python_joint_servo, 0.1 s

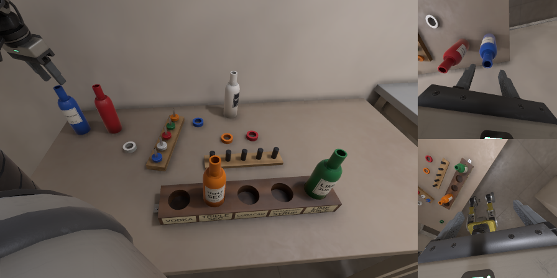R joints 158 26 -125 82 -34 104 -137, 371 -159 1302, 0 0 -100, 0 -100 0, 110. L joints 88 89 -82 38 -89 84 -35, 285 766 994, 20 6 -98, -27 96 0, 52. Torso joints 423. Base. Head 36 45. Camera 106 48 1299, 57 42 -71, 59 -81 0
right.servo_j([2.763, 0.459, -2.187, 1.434, -0.588, 1.808, -2.389])
right.gripper.move(0.110)
left.servo_j([1.544, 1.546, -1.427, 0.664, -1.548, 1.472, -0.614])
left.gripper.move(0.052)
torso.move(0.423)
base.move(0.000, 0.000, 0.000)
head.move(0.630, 0.785)

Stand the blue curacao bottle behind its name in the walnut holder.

left.servo_j([1.532, 1.551, -1.434, 0.673, -1.532, 1.460, -0.610])
head.move(0.627, 0.784)
